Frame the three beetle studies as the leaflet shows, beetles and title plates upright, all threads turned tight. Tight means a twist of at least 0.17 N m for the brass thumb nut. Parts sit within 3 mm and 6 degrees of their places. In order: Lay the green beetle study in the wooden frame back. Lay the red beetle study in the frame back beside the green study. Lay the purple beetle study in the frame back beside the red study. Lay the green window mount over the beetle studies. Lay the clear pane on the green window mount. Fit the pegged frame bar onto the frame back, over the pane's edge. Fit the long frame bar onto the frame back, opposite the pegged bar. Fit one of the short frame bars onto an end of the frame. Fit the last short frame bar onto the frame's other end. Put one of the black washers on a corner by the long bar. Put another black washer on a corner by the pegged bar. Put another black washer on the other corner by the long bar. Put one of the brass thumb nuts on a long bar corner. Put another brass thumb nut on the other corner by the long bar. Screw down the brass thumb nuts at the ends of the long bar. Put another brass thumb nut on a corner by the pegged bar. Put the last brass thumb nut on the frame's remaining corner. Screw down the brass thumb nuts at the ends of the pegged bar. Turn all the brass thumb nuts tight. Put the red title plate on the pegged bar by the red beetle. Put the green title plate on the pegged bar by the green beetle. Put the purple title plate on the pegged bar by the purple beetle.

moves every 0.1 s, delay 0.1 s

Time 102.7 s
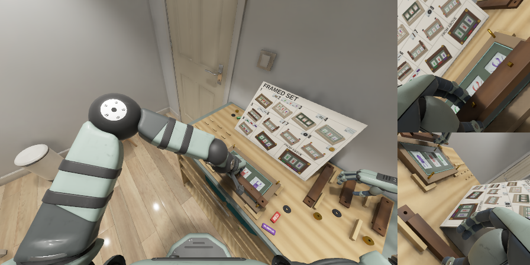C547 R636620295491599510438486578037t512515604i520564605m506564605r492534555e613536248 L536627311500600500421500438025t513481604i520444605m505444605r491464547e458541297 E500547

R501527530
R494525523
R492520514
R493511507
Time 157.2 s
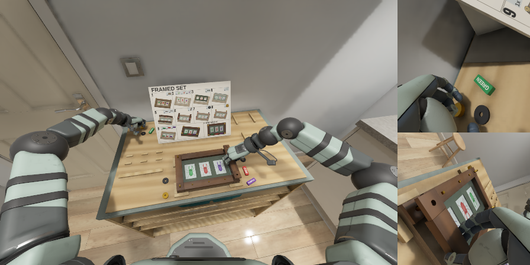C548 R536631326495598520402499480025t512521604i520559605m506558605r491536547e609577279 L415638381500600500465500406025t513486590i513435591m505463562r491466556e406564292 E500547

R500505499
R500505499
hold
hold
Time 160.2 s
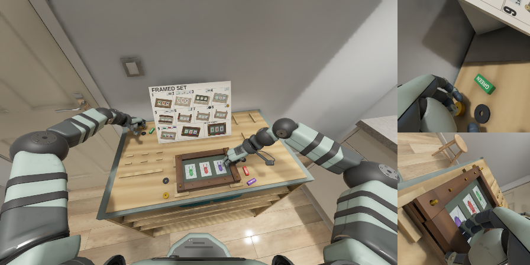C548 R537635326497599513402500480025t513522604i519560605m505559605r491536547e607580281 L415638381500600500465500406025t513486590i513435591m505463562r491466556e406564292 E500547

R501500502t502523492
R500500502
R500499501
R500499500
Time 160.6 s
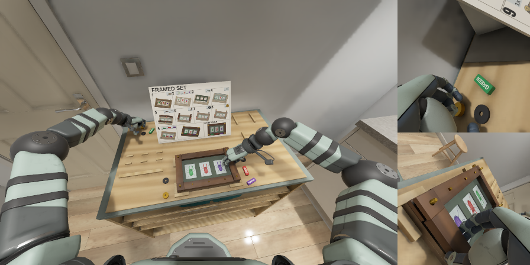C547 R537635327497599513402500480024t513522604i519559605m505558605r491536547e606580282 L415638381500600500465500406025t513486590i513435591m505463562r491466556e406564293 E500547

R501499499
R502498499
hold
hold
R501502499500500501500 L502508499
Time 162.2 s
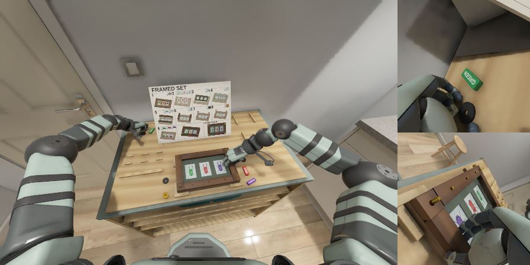C548 R537637327496599513402499479025t513522604i519559605m505558605r491536547e607580281 L416646382500600501465501406024t513486590i513436591m505463562r491466556e407569294 E500547

Li501505500
R500496499t500499500i500501500m500501500 Lt500498500i500505500
R500490499i500501500 Li500505500
R502485500500503501500t500495500i500505500m500504500 Lt500497500i500505500
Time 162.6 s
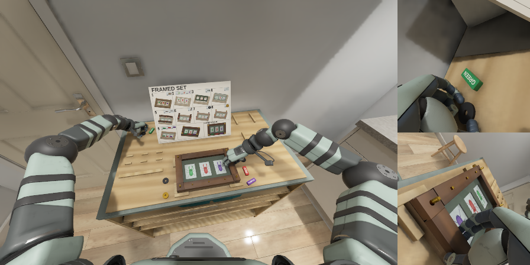C548 R537636327496599513402499480029t513520604i520561606m505561605r491536547e607580281 L416646382500600501465501406017t514482590i514442591m505463562r491466556e407569294 E500547

R506484501499509501500t500492500i500507500m500508500r500499504 L500500498t501496500i501505500
R511488502497519501500i500505500m500506500r500498505 Li501505500
R518494504496530502500i500502500m500503500r500498506 Lt500499500i500501499r500500499
R523501508495538502500i500499500r500499505 Lt500497499i501503498m500500497r500500497
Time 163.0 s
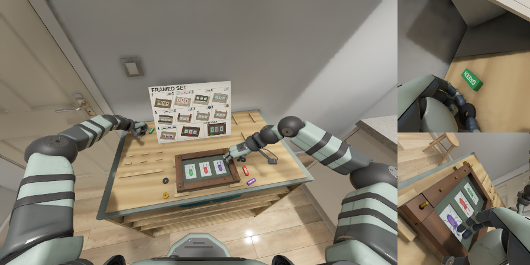C548 R538631327496599512401498489039t513515605i520566606m505566606r491536548e609578278 L416646382500600501466501406013t514480590i515445592m505463562r491466556e407569294 E500547

R524506511494541502500m500499500e513509481
R522510514495540501500r500500502 L500500499t500496499i501505499
R520513516495538500500r500500501 Lm500500497r500500498
R517512514496532499500 L499497499
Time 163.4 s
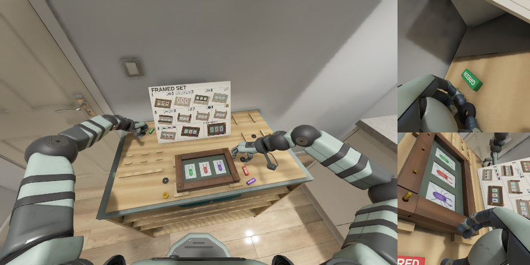C547 R547632331498600506409496542043t513512605i520567606m505567606r491534554e615581269 L416646382500600501466501406013t514479591i515445591m505463560r491466553e407569294 E500547

R513510511497524499500r500500501 L499492499m500500497r500500498
R507506506499514500500 L500481499
R503502502500506500500 L500468498i500506497m500500497r500500498
L503460494500501500500e495479493
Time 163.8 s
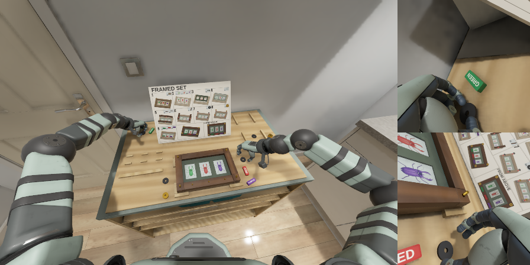C548 R554637337500600500435500576042t513512605i520566606m505567606r491534555e616581268 L416643382500600501466501406012t514479591i515445592m505463557r491466551e407567293 E500547

R500499498 L507457488500503500500e492477490
L514465476500507500500i501505498m500499499r500499498
L523480462500512500500
L529493451499516500500
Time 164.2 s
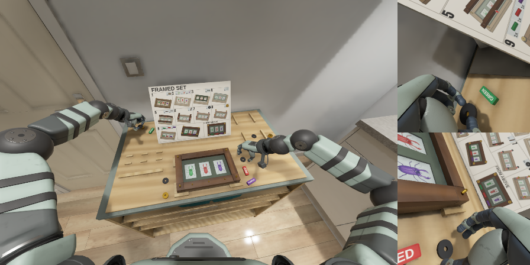C548 R555637337500600500436500577042t513512605i520566606m505567606r491534556e616581268 L418628379500600501463501407012t514479591i514445592m505463555r491466550e402556288 E500547

L532497448499517500500
L534499447500518500500
L535500446500518500500
L537500449499519500500e489498485
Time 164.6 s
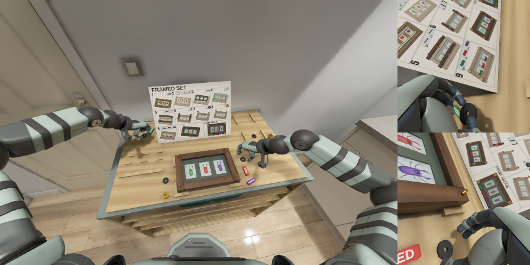C547 R555637337500600500436500577042t513512605i520566606m505567606r491534556e616581269 L430625359500600501443501418013t514479591i515445592m505462554r491465548e393551277 E500547

L540500456499521500500e496499495
L546499466499524500500
L552499477499527500500
L556501485499529500500
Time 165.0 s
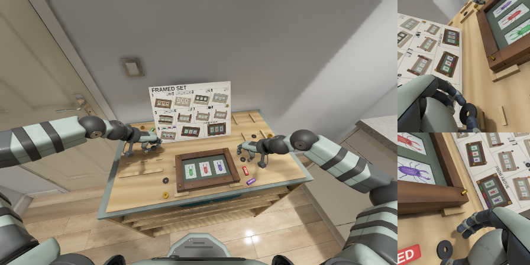C547 R555637338500600500436500577042t513512605i520566606m505567606r491534556e616582269 L449625339500600501419500441013t514479591i515445592m505462554r491465548e391549274 E500547

L555501492499530499500
L544504495500524499500
L526509497500514499500
L510510498500506500500
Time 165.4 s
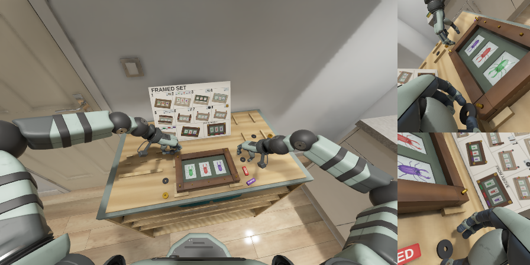C548 R554638337500600500436500577042t513512605i520566606m505567606r491534556e615582269 L469626335500600500403500475013t514479591i515445592m505462554r491465548e403547285 E500547

L502506498
L499501499
hold
hold
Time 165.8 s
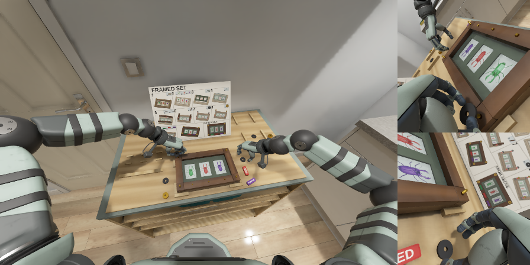C548 R555637337500600500436500577042t513512605i520566606m505567606r491534556e616582269 L474629334500600500401500483013t514479591i515445592m505462554r491465548e406548288 E500547

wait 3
L498499499
hold
L499500499
hold
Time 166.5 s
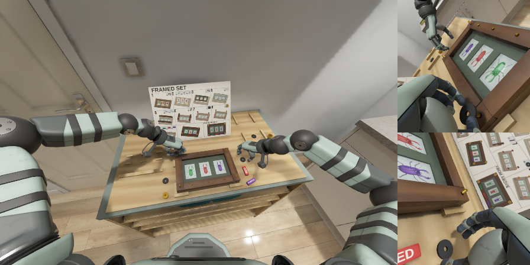C548 R555637337500600500436500577042t513512605i520566606m505567606r491534556e616582269 L473629334500600500401500483013t514479591i515445592m505462554r491465548e406548288 E500547

hold
Rt500498500i500504500m500496498
Rt500491501i498511501m499482489
Rt500483500i496518499m499472473
Rt500481499i495518498m500476465
Rt500485498i495512497m501486471
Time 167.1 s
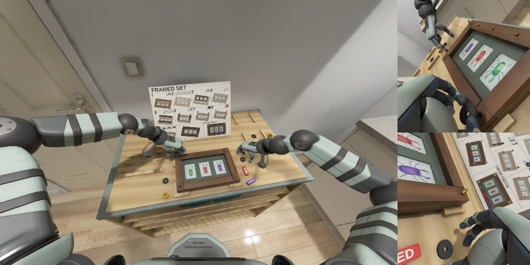C548 R555637337500600500436500577049t513500605i517580606m504544588r491534556e616582269 L473629334500600500401500483013t514479591i515445592m505462554r491465548e406548288 E500547

Rm501497482
Rt500497499m500499492
Ri499501500m500500496
hold
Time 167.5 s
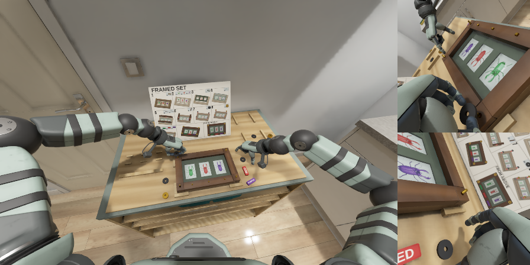C548 R555638337500600500436500577060t513490603i513588604m505537564r491534556e616582269 L473629334500600500401500483013t514479591i515445592m505462554r491465548e406548288 E500547

Rm500500499
hold
Rt500508501i500497501 L500501499499500499500t499497497r500499500
R499501499t500510498i500494501 L502506499496500498500
R499502499t500513493i500491499 L502510499495500498500
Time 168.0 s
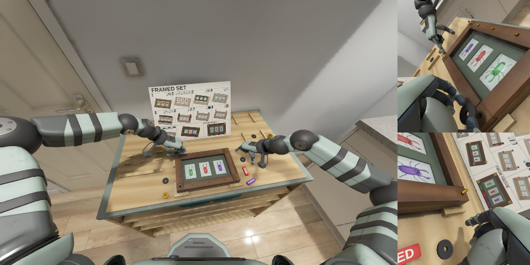C547 R555637337500600500436500577059t513491603i513589604m505537563r491534556e616582269 L473629334500600499401500483013t514479591i515445592m505462554r491465548e406548288 E500547

R499503499t500512488i500490494 L501508499
R500503499t500511489i500490490 L501505500
R500503499t500510492i500490488 L502503501
R500502499t500505497i500490492 L501503501
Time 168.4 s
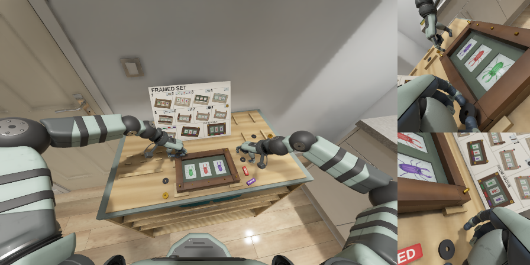C548 R554639337500600500436500577039t513506596i513577602m505537563r491534556e616582268 L474633334502600495401501483013t514478590i515445592m505462554r491464548e407551290 E500547

R499502499i500496496 L501503500
R500503500t500502500i500497499 L501504500
R500503500i500499499 L500506499
R500503499t500504499i500496499m500500498r500500499 L500506499
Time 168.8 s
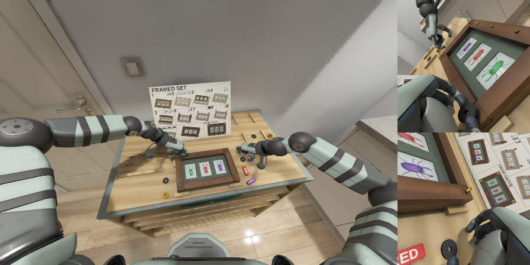C547 R554640338500600500436500577027t513512591i513567592m505537563r491534556e616583269 L474634335502600495401501483013t514479590i515445592m505462554r491464548e408551291 E500547

R500502499t500500499i500499500m500500499r501500500 L499506498
R500503499t500501499i500497499r500500499 L500504498
R500506499t500499500i500500501m500500501r500500501
R500509499i500500501
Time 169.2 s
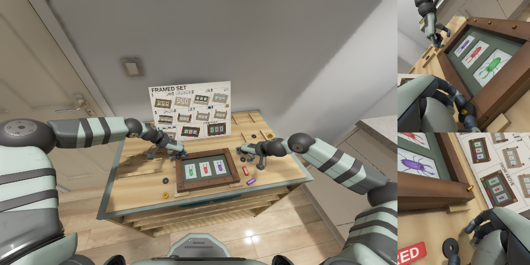C548 R555642338500600500436500577024t513514590i513565591m505537562r492534555e616583269 L474636335502600495401501483012t514477589i515445592m505462554r491464548e408552291 E500547

R500512499i500501500
R500511499
R499506499 Lt499499500i501506497
hold
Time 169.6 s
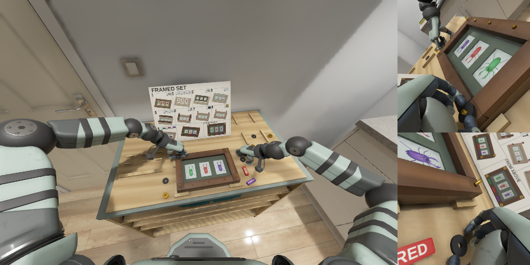C548 R555646338500600500436500577024t513514590i513565591m505537562r492534556e615585268 L474636335502600495401501483012t514477589i515445592m505462554r491464548e408552291 E500547

Ri500500501r500500499
hold
Rt500503500i500498501 Li501503499
R500500498499501500500t501504500i501495501 Lt500499500i500501500
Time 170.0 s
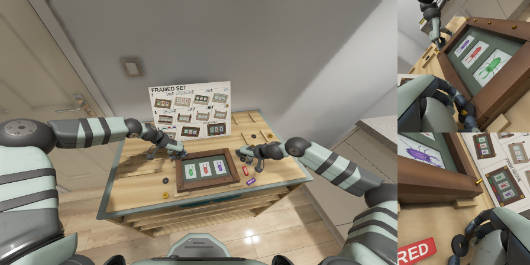C548 R554646338500600501436500577024t513514590i513564591m505537562r492534555e615585268 L474636335502600495401501483012t514478590i514445592m505462554r491464548e407552291 E500547

Rt501504500 Lt500501500i500499500
R500501498t501503500i501495500
R500501498500499499500t500502500i500495500 Lt500502500i500499500
Ri500495500 L500499499i500498500
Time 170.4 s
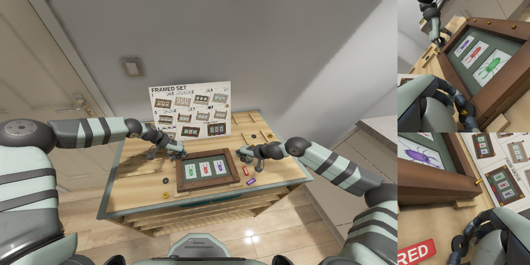C548 R554646338500600500437500578018t514518590i514561592m505537562r492534555e615585269 L474636335502600495401501483013t514479590i514444592m505462554r491464548e408552291 E500547

Rt500502500i500495500 L500496499t499505500i499495500
Rt501503500i501495500 L500491499t499508500i499491499m500501504r500501503e499500499
Rt501503500i501495500 L499487497500498500500t499506500m500501506r500502505
Rt500499500i500499500 L496487492500495500500t500503500m500501506r500502505
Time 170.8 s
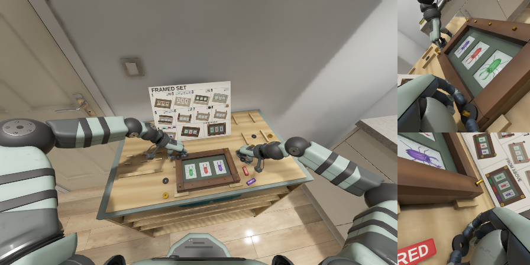C548 R554646338500600500437500577014t514520591i514557591m505537562r492534555e615585269 L474635335502600495401501483020t513483590i514440592m505463555r491465549e407552290 E500547

Rt499502499i500497499m500500499r500500499 L490492481501489501500i500499500m500500505r500501504
Rt499503498i500496498m500500497r500500497 L482502467502481502500r500500503
Rt500504499 L478510457503475502500
Ri501495499m500500497 L478513455503474501500
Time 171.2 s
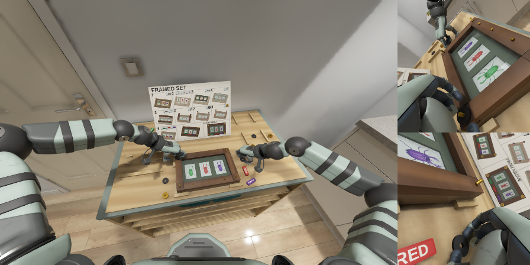C548 R554646337500600500436500577014t514520590i514556591m505537562r492534555e615584268 L472632329501600496404500472025t513486590i513435591m505464561r491466554e399550283 E500547

R500498499m500500497r500500498 L481511461502478501500
R500492500r500500498 L486508471502484501500
R497484495500497500500m500500497r500500498e501499499 L492505482501490501500
R491478485500491501500t500501499i500497499r500501498e503496496 L496502491500495500500
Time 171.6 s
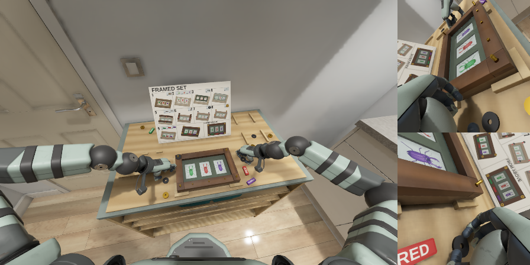C547 R555646338501600500437501577013t514521591i515556592m505537558r492534552e615584269 L463637313501600500419500441025t513486590i514435592m505463562r491466555e388553272 E500547

R484475471500485500500r500501499
R476471459500478500500m500500501
R472471453500474500500r500500501
R472472453500474500500t500502499
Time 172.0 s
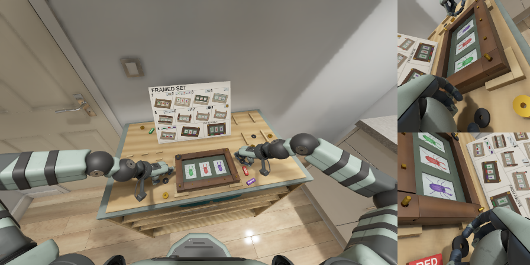C547 R548635327500600500422500563013t514521591i514556592m505537556r492535550e617581267 L462638310501600500423501436025t513486590i514435592m505463562r491466555e386554271 E500547

R477481461500479500500
R486495476499487501500t500503499i501496498m500500499r500500499
R494505489499494501500m500500498
R498505496
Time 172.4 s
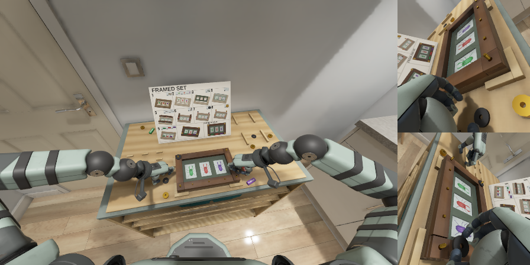C547 R539628311501600501407500537013t515521591i514556592m505537557r492535550e617578267 L462638310501600500423501436025t513486590i514435592m505463562r491466555e386554271 E500547

Rr500501499
hold
Rm500501499
R499500499499500498500r500500499 L500504499
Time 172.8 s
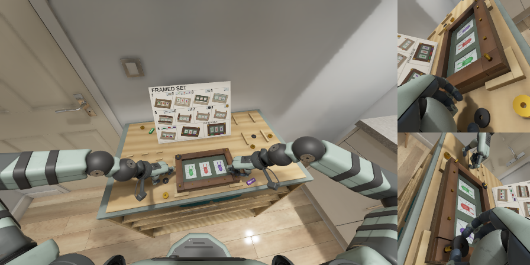C547 R539629310500600500406500535013t515521591i515556592m505537555r492536549e617578267 L462638310501600500423501436025t513486590i514435592m505463562r491466555e386554271 E500547

R499501499496500494500 L500514499e500511505
R499501499493500489500 L499522500
R498502498490499486500 L499521500
R498503498489500485500e475486533 L499515499
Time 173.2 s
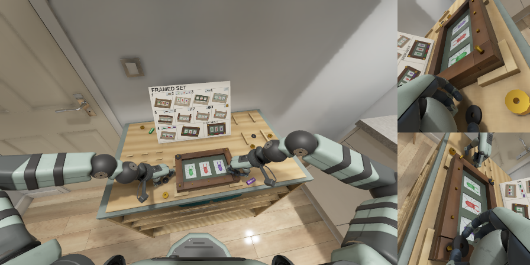C547 R538630310511599493407513535013t515521591i515556592m505538554r492536548e614577272 L462644310500600500423500436025t513486590i514435592m505463562r491466555e386558273 E500547

R499503498492500488500
R501503498496500492500e487490514
R501504498498500497500 L501500498
R500503499e499497502
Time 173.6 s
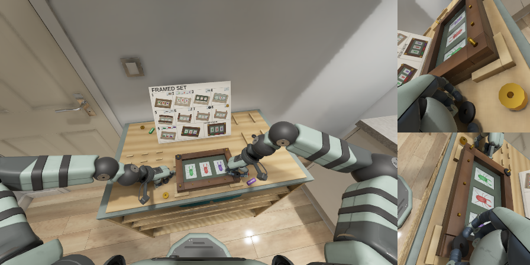C547 R539631309526595483410530533013t515521591i515556592m505538554r492536548e606572282 L462646310501600500423501436025t513486590i513435591m505463562r491466555e387560274 E500547

R499503501e498495501
R499504502e499496502
R499503500e499497501
R499503499e499497501
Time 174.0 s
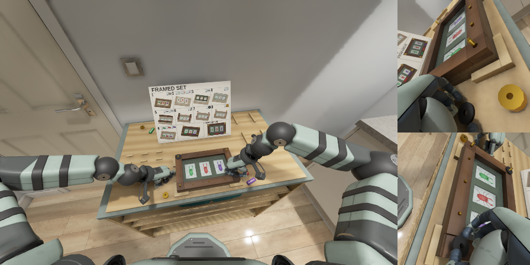C547 R539633310525595482410530532013t515521591i515556592m505538554r492536548e606571283 L462647310501600500423501436025t513486590i513435591m505463562r491466555e387560274 E500547

R500504498e499497500
R501506498e501497499
R501507498e501499499
R501505499t500504499i500497500e500498500
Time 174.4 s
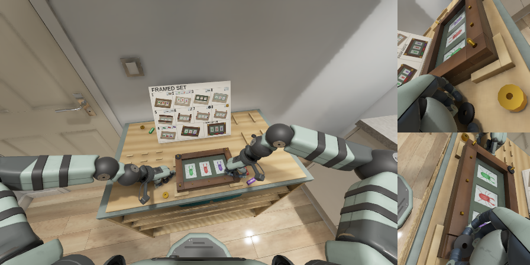C547 R539634310525595482410530532011t515522590i515553590m505538554r492536548e606568283 L462646310501600500423501436025t513486590i514436591m505463562r491466555e387559274 E500547

Ri500498500e498499501
hold
hold
hold
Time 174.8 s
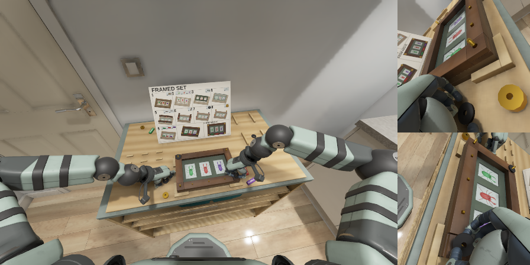C547 R539635310525595482410530532009t515523591i515551590m505538553r492536548e606568283 L462647310501600500423501436025t513486590i514436591m505463562r491466555e387560274 E500547

hold
hold
hold
Li499499501
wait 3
Rt499500500i499503501m500499503r500500501
Rt499495500i499509501r500499504
Rt498492500i498513501m500500506
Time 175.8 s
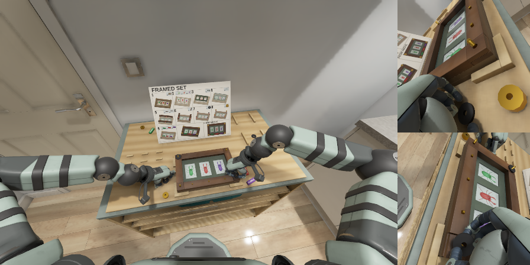C547 R539635310525595483410530532009t515523591i515551590m505538553r492536548e606568283 L462647310501600500423501436025t513486590i513435592m505463562r491466555e387560274 E500547

Rt498492500i498511501m500500504r500499505
Rt499493500i499510501m500500506r500499504
Rt500497500i499509501
Ri499509501m500499504
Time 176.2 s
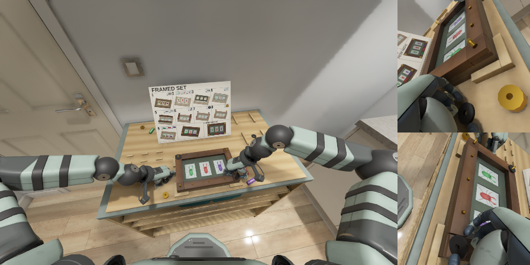C547 R539635310525595482410530532022t513514591i514560590m505537559r492534554e606568283 L462647310501600500423501436025t513486590i513435592m505463562r491466555e387560274 E500547

Ri499508501r500500501
Rt500501500i499507502m500500501
Ri499507502 Li499499500
hold
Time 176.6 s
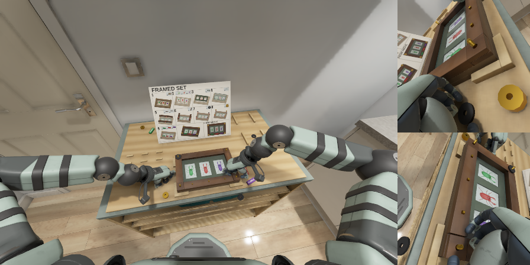C547 R539635310525595483410529532024t514513591i514564590m505536563r492534555e606568283 L462647310501600500423501436025t513486590i513435592m505463562r491466555e387560274 E500547

hold
hold
Ri498505503
hold
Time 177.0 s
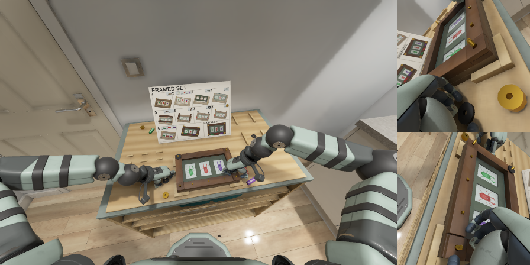C547 R539635310525595483410529533025t513514591i514566590m505537563r492534555e606568282 L462647310501600500423501436025t513486590i513435591m505463562r491466555e387560274 E500547

hold
hold
Ri499503502
hold
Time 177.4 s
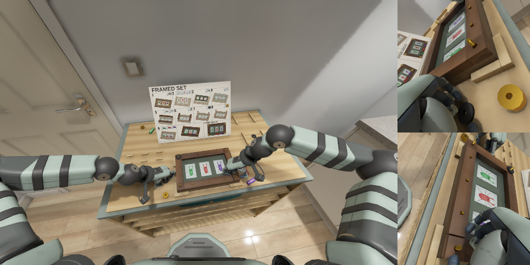C547 R538635310524595483410529533025t513514591i513566591m505537563r492534555e606568282 L462647310501600500423501436025t513486590i513435591m505463562r491466555e387560274 E500547

hold
Ri499503502
hold
Ri499502502
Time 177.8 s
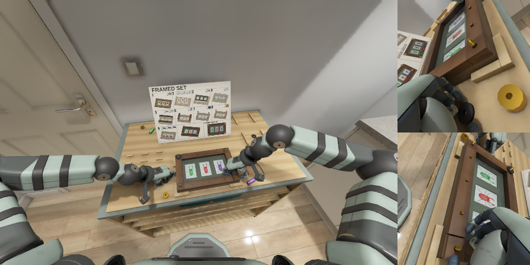C547 R538635310524595483410529533025t513514591i513566592m505537563r492534555e606568282 L462647310501600500423501436025t513486590i513435591m505463562r491466555e387560274 E500547

hold
hold
hold
Ri499502501
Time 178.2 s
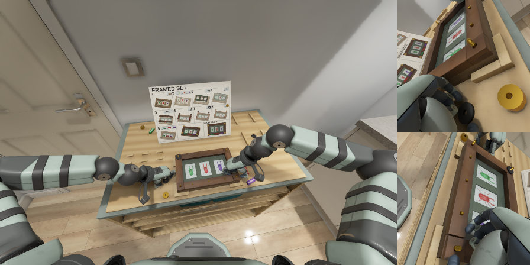C547 R538635310524596483410529533025t513514591i513565592m505537563r492534555e606568282 L462647310501600500423501436025t513486590i513435591m505463562r491466555e387560274 E500547

hold
hold
Ri499501501
hold
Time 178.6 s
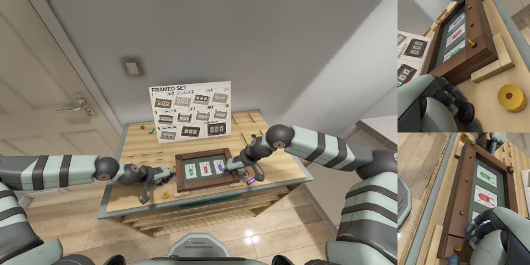C547 R538635310524595483410529533024t513514591i513565592m505537563r492534555e606568282 L462647310501600500423501436025t513486590i513435591m505463562r491466555e387560274 E500547

hold
hold
hold
Ri500501501
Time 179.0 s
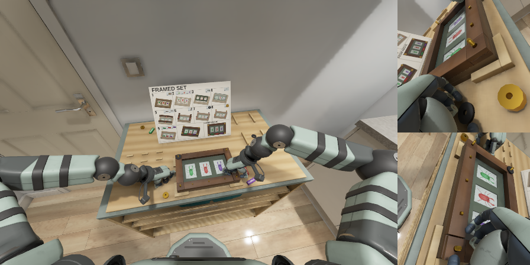C547 R538635310524595483410529533024t513514591i513565592m505537563r492534555e606568282 L462647310501600500423501436025t513486590i513435591m505463562r491466555e387560274 E500547

hold
hold
Li500500501
Ri500500501
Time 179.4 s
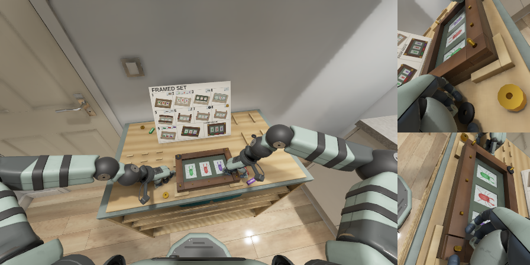C547 R538635310524595483410529533024t513514591i513565592m505537563r492534555e606568282 L462647310501600500423501436025t513486590i513435591m505463562r491466555e387560274 E500547

hold
R502500498 Lt500497500i500503500
R502493498 Lt501496500i501505500
R504487503500501499500 Lt501496500
R508483511502504500500i500500499 Li501505500
R516488525504509501500i500499499 Lt500498500i500505500
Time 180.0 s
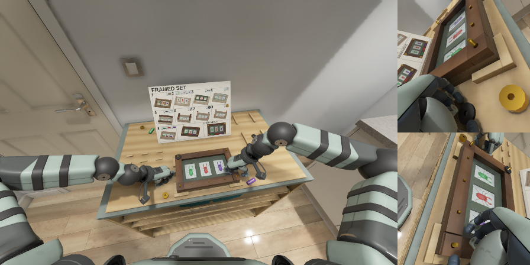C547 R539631311525595483411530534024t513514591i513565593m505537563r492534555e606567282 L462647310501600500423501436019t514483590i514439592m505463562r491466555e387560274 E500547

R526498540506514502500 Li500505500
R533505550508517503500 L500501499t500497500i500505500
R535508554508518504500e506510495 Lt500497500i500505500
R535508554508518504500e502511499 Lt501496500i501505500
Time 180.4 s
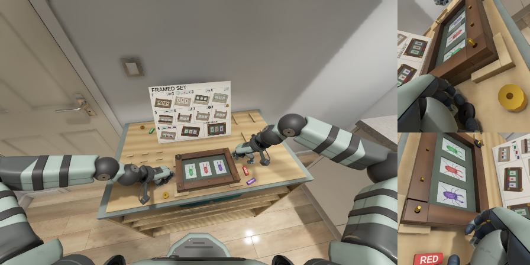C547 R549630326519597486417524551024t513514591i513565592m505537563r492534555e609566279 L462647310501600500423501436015t514481590i514443591m505463562r491466555e387560274 E500547

R535508554508518503500e499510503 Lt500501500i500501500
R534508554507519503500e496508507 Lt500498499i500503499m500500499r500500499
R534508554507519504500e492510511 Lt500497499i501504498m500500497r500500497
R534508552506519505500 Lt500496499
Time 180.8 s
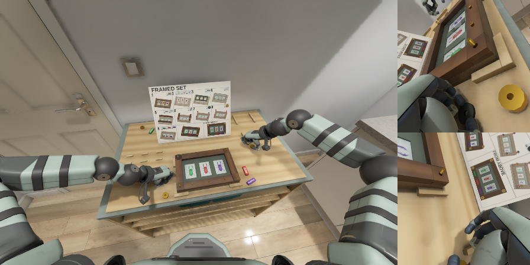C547 R563634350510599492433513573024t513514591i513564592m505537563r492534555e608570280 L462647310501600500423501436014t514480590i514444592m505463562r491466555e387560274 E500547

R532507551506518505500 Li501505498m500500497
R527506543505515504500 L500497499m500500497r500500498
R519505532504511503500 L500491499r500500498
R511502519503507502500 L500482499501505500500m500500497r500500498
